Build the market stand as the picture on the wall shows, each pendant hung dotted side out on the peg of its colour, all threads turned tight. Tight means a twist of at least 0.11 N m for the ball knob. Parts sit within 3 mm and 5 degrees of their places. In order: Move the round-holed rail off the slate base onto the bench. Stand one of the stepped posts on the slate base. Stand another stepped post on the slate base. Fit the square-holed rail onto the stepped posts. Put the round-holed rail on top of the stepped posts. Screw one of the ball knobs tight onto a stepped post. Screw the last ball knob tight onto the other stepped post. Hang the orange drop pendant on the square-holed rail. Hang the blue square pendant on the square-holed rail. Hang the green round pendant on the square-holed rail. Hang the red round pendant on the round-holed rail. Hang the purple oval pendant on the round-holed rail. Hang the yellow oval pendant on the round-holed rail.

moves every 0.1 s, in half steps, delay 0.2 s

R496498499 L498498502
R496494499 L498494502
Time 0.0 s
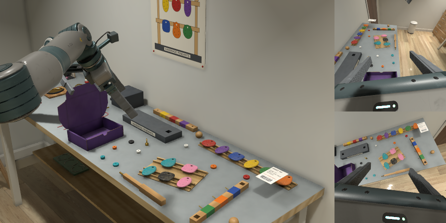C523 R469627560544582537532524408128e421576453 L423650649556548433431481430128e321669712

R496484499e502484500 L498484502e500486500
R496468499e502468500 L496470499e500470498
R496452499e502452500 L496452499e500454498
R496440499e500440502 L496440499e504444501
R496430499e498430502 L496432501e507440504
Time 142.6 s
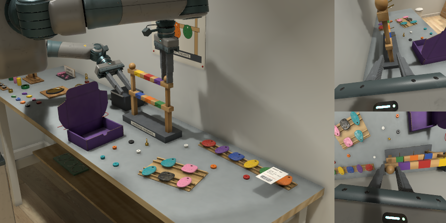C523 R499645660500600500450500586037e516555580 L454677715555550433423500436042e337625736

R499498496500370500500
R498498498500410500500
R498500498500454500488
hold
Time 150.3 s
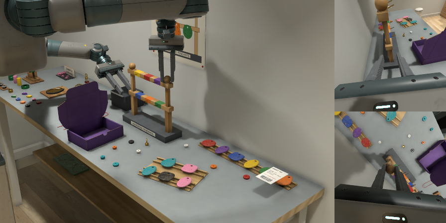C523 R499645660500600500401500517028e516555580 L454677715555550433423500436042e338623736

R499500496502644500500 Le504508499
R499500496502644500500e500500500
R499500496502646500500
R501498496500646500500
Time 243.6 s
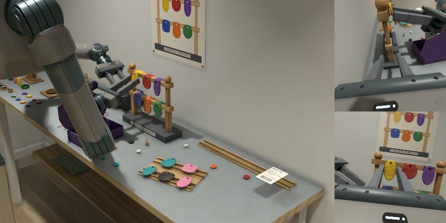C523 R466653692571473565568501427040e442662566 L454677715555550433423500436042e337625736

R498498498500500500510
R498498498500500500506
hold
hold
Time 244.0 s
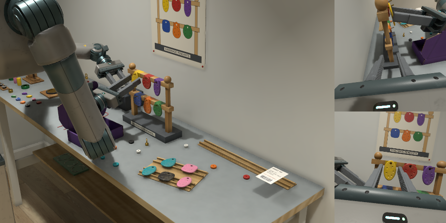C523 R466653692571473565568500427050e442662567 L454677715555550433423500436042e337625736

R497498495
R492496490
R488492487
R488486487
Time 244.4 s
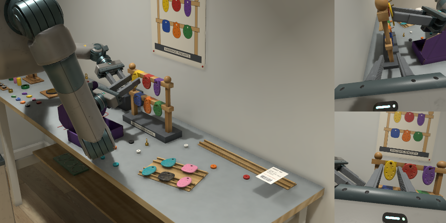C523 R466653692571473565568501427046e442662567 L454677715555550433423500436042e337625736

R492480490500500498468
R495472493e508498502
R499468496
R502470498
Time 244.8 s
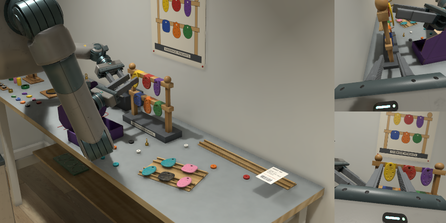C523 R464651690571473565568500427032e441662565 L454677715555550433423500436042e337625736

R504478501
R507488504
R509494506
R509498504
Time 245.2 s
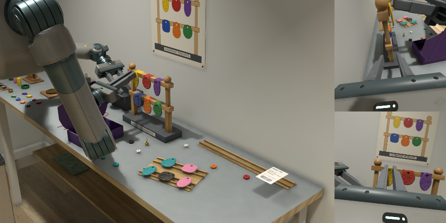C523 R464647690571473565568500427014e442662565 L454677715555550433423500436042e337625736

R507500504
hold
R504500501
hold
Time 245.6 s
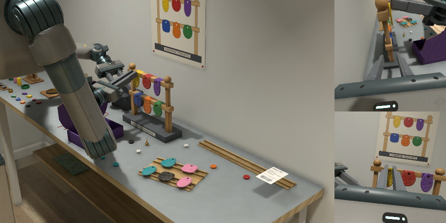C523 R466647692571473565568500427014e443661566 L454677715555550433423500436042e337625736

hold
R500498498
R500498498
hold
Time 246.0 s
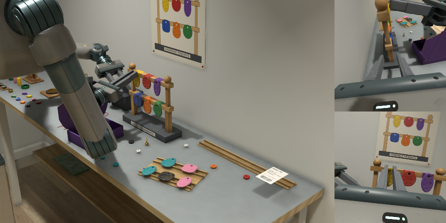C523 R466647692571473565568500427014e443661567 L454677715555550433423500436042e337625736

hold
L497492497
R497498495 L492486498
R487496485 L482474500
R475490472 L473464502500500500505
R468480452 L460448506
R467468437500500500520 L451438508500500500511
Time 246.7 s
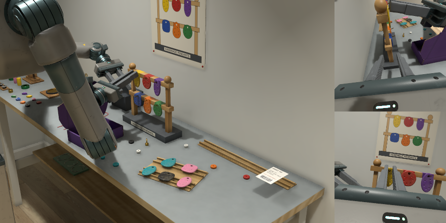C523 R466647692571473565568500427014e443661566 L453675715555550433423500436042e336624737

R476458423e501504441 L445430506
R489448418502500500540e512500437 L447428507500500500510
R501446420502502500532e518496438 L452432506
R506448428502502500516 L456440507
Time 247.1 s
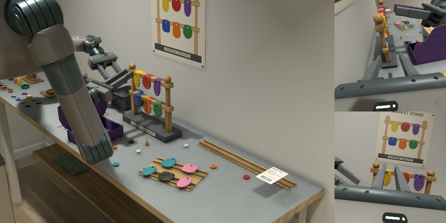C523 R461643683571473566568500427034e441663558 L446666717556550434423500436058e327617740

R505456440 L464450504
R504466452 L471462504
R503474466 L479472502
R503482476 L485480501
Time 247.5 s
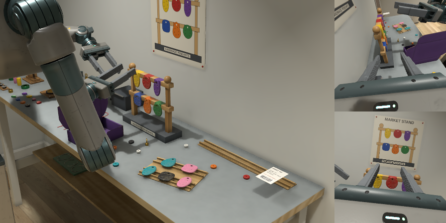C523 R461634670571474565568501426070e444662548 L438655718555550434423500436068e319609742

R501490486
hold
hold
hold
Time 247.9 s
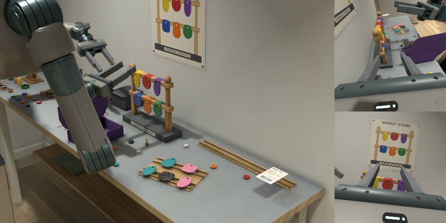C523 R462631666571473565568501426070e445662544 L435652719555550434423500436068e316606743

hold
hold
L501498496
hold
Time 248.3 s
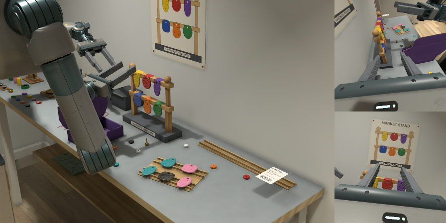C523 R462631666571473565567501426070e445662544 L435651719555550433423500436068e316606743

hold
L499498496
hold
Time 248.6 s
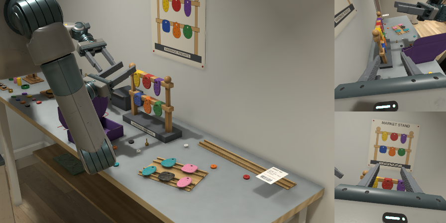C523 R462631666571473565567501426070e445662544 L435652719555550433423500436068e316606743

hold
hold
hold
hold
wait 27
done
